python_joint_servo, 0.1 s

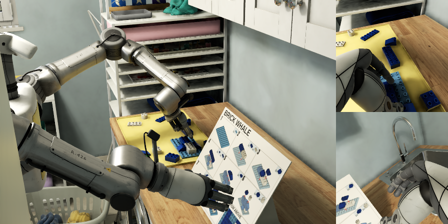R joints 24 133 -56 119 -42 -10 -129, 538 -514 244, 67 47 -57, 57 -82 0, 49, tips 13 18 134, 25 83 135, 7 84 136, -11 84 131. L joints 104 46 -109 91 -105 81 -11, 690 204 64, 47 -10 -88, 1 -99 12, 26, tips 14 -21 134, 16 -80 136, 7 -47 80, -11 -43 71. Torso joints 699. Base. Camera 220 -1362 796, 22 90 -36, 97 -25 -4
right.servo_j([0.421, 2.320, -0.971, 2.071, -0.732, -0.173, -2.243])
right.gripper.move(0.049)
right.move_thumb(0.013, 0.018, 0.134)
right.move_index(0.025, 0.083, 0.135)
right.move_middle(0.007, 0.084, 0.136)
right.move_ring(-0.011, 0.084, 0.131)
left.servo_j([1.818, 0.810, -1.907, 1.585, -1.833, 1.411, -0.200])
left.gripper.move(0.026)
left.move_thumb(0.014, -0.021, 0.134)
left.move_index(0.016, -0.080, 0.136)
left.move_middle(0.007, -0.047, 0.080)
left.move_ring(-0.011, -0.043, 0.071)
torso.move(0.699)
base.move(0.000, 0.000, 0.000)

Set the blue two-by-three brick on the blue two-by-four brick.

right.servo_j([0.422, 2.320, -0.973, 2.072, -0.733, -0.174, -2.243])
right.move_middle(0.007, 0.084, 0.135)
right.move_ring(-0.011, 0.085, 0.131)
left.servo_j([1.832, 0.818, -1.907, 1.633, -1.855, 1.406, -0.188])
left.gripper.move(0.031)
left.move_thumb(0.013, -0.017, 0.134)
left.move_index(0.016, -0.085, 0.136)
